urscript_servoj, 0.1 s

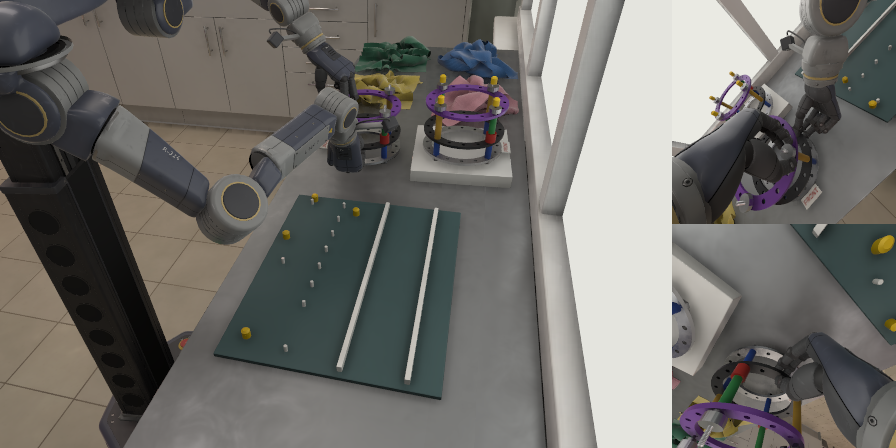R joints -4 53 -62 66 61 -63 153, 495 211 52, 12 94 -31, -4 -31 -95, 0, tips 14 39 123, 23 54 125, 6 53 126, -10 43 56, -22 42 51. L joints 76 101 -103 117 80 -39 23, 442 245 138, 0 0 -100, -91 41 0, 19, tips 16 -28 125, 24 -62 126, 6 -63 125, -10 -41 58, -22 -41 53. Torso joints 655. Base. Camera 548 -823 641, -9 78 -62, 100 8 -4
servoj([-0.0740, 0.9277, -1.0899, 1.1525, 1.0569, -1.1082, 2.6662]) # right
rq_move(255) # right
set_thumb([0.014, 0.039, 0.123]) # right
set_index([0.023, 0.054, 0.125]) # right
set_middle([0.006, 0.053, 0.126]) # right
set_ring([-0.010, 0.043, 0.056]) # right
set_little([-0.022, 0.042, 0.051]) # right
servoj([1.3297, 1.7607, -1.7897, 2.0402, 1.4000, -0.6797, 0.3955]) # left
rq_move(204) # left
set_thumb([0.016, -0.028, 0.125]) # left
set_index([0.024, -0.062, 0.126]) # left
set_middle([0.006, -0.063, 0.125]) # left
set_ring([-0.010, -0.041, 0.058]) # left
set_little([-0.022, -0.041, 0.053]) # left
set_torso([0.655])
set_base([0.000, 0.000, 0.0000])

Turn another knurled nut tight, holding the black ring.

servoj([-0.0756, 0.9296, -1.0893, 1.1493, 1.0595, -1.1110, 2.6653]) # right
set_thumb([0.016, 0.064, 0.112]) # right
set_index([0.022, 0.045, 0.122]) # right
set_middle([0.004, 0.028, 0.107]) # right
servoj([1.3485, 1.6608, -1.7264, 1.9316, 1.7054, -0.7576, -0.1753]) # left
rq_move(244) # left
set_thumb([0.015, -0.033, 0.123]) # left
set_index([0.023, -0.057, 0.125]) # left
set_middle([0.007, -0.062, 0.125]) # left
set_ring([-0.011, -0.041, 0.058]) # left
set_little([-0.021, -0.041, 0.054]) # left
set_base([0.000, 0.000, 0.0003])
